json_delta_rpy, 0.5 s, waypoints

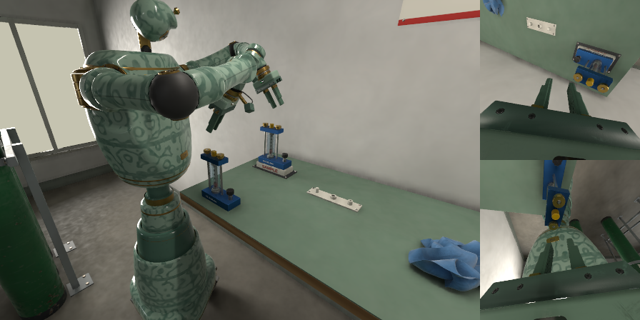R 302 -66 278, -50 5 -87, -11 -99 0, 28. L 492 199 321, 48 -1 -88, -75 50 -42, 30. Base. Camera 574 -763 467, -23 89 -39, 97 24 -1

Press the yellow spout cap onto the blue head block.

{"done": true}
